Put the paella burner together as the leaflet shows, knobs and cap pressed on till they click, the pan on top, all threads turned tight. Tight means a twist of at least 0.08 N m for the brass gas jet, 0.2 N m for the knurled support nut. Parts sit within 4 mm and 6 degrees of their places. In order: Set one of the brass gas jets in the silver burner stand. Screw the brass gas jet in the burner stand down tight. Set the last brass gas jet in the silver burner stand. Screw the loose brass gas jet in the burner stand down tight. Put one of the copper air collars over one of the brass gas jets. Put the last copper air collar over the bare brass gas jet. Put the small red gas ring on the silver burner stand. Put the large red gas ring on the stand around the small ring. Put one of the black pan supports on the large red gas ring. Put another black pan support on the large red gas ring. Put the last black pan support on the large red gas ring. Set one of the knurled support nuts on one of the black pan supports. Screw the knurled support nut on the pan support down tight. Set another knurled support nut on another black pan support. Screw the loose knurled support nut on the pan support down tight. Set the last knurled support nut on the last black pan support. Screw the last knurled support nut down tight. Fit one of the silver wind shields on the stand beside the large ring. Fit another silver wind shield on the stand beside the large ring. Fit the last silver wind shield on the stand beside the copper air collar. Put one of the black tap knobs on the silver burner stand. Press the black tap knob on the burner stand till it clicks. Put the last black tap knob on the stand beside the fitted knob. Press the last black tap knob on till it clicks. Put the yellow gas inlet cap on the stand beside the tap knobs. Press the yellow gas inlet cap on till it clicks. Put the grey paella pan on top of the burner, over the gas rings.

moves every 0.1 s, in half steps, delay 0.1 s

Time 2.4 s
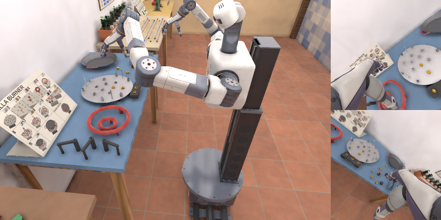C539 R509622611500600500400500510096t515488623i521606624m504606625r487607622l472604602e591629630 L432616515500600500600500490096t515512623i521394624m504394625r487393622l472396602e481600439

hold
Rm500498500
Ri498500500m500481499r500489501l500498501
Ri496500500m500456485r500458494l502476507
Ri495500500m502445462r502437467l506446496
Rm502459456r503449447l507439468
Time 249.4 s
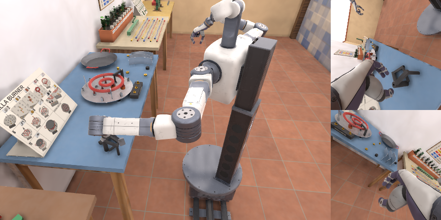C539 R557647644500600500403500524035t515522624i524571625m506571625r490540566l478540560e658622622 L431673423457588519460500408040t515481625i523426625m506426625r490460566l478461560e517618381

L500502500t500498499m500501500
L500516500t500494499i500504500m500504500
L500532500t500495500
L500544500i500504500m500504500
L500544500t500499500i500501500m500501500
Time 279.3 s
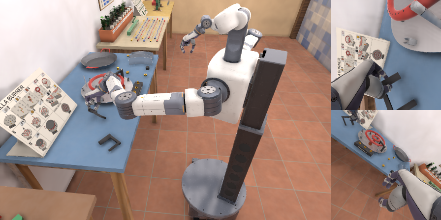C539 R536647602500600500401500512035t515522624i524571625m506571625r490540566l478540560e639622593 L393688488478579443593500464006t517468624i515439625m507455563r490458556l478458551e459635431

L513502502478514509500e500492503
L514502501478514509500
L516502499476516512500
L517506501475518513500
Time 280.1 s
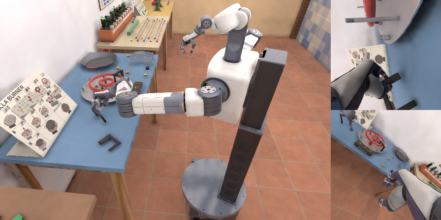C539 R536648602500600500401500512035t515522624i524571625m506571625r490540566l478540560e639622593 L397688488455555430584500446006t517468624i515439625m507455563r490458556l478458551e459635432

hold
hold
hold
L502500501500502500500
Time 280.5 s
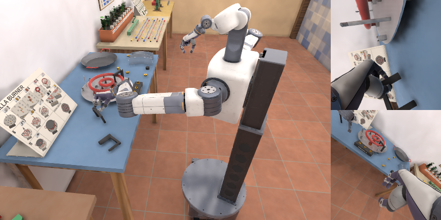C539 R536648602500600500401500512035t515522624i524571625m506571625r490540566l478540560e639622593 L398689488453553429584500445006t516468624i515439625m507455563r490457556l478458551e459635432

L502502501
L500506500
L500508500
L500508500
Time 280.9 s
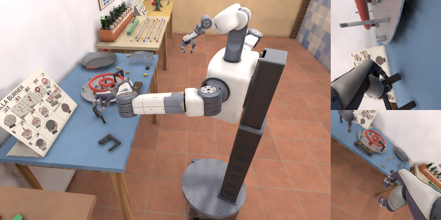C539 R536647602500600500401500512035t515522624i524571625m506571625r490540566l478540560e639622593 L398690488453553429583500444006t516468624i515439625m507455563r490457556l478458551e459636432

L500508500
L500508500
hold
hold
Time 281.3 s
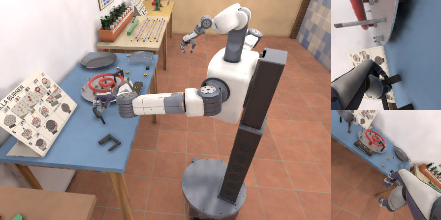C539 R536647602500600500401500512035t515522624i524571625m506571625r490540566l478540560e639622593 L398691488453553429583500444006t514468624i515439625m507455563r490457556l478458551e459636432

L500500500
hold
hold
hold
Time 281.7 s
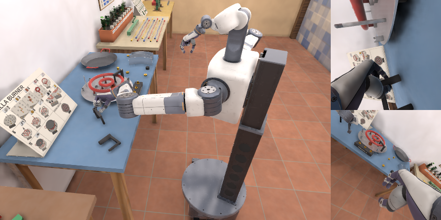C539 R536647602500600500401500512035t515522624i524571625m506571625r490540566l478540560e639622593 L398691488453553429583500444006t514468624i516439625m507455563r490457556l478458551e459636432

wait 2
L500500503t503476491i504523491
L502500507t503479492i503520492
L503502510t503481494i503517494
L503502510t503483494i503516494
